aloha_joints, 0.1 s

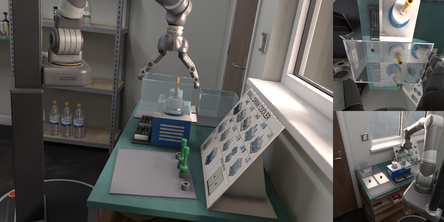R joints 77 20 35 103 -33 71 -31, 402 -378 253, 0 0 -100, 90 -43 0, 152, tips 0 -108 166, 30 104 170, 0 105 169, -30 105 169. Torso joints 728. Base. Camera -69 -1449 507, 39 87 -31, 92 -37 11
[1.349, 0.344, 0.618, 1.806, -0.571, 1.246, -0.550, 1.00, 0.000, -0.108, 0.166, 0.030, 0.104, 0.170, 0.000, 0.105, 0.169, -0.030, 0.105, 0.169, 0.728, 0.000, 0.000, 0.000]

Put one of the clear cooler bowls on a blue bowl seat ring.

[1.358, 0.335, 0.619, 1.805, -0.558, 1.251, -0.560, 1.00, 0.000, -0.084, 0.178, 0.030, 0.088, 0.177, 0.000, 0.095, 0.174, -0.030, 0.090, 0.175, 0.729, 0.000, 0.000, 0.000]
